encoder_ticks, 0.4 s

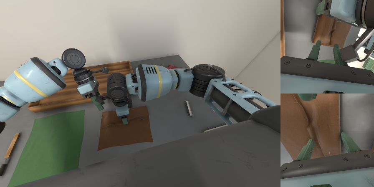R joints 94 15 -88 100 74 -90 -4, 420 -1 20, 0 1 -100, 100 -1 0, 76. L joints 94 26 -73 86 102 -101 -26, 452 89 95, -42 -20 -88, -90 1 43, 36. Torso joints 451. Base. Head -14 52. Camera 160 -19 500, 60 -15 -78, -25 -97 0
3121,2214,1047,3185,2886,1023,1998,76,3116,2342,1219,3029,3209,904,1747,36,451,0,0,2048,1885,2635

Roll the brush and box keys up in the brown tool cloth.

3116,2213,1042,3180,2879,1029,1989,76,3116,2342,1219,3029,3209,904,1747,36,451,0,0,2048,1885,2635
